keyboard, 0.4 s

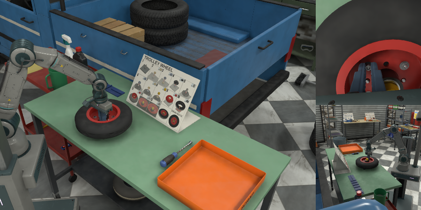R -269 983 1279, 0 100 0, -79 0 62, 9. Base. Camera 1939, 1 57 82, 100 -1 0

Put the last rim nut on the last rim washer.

> a1 e49 x9
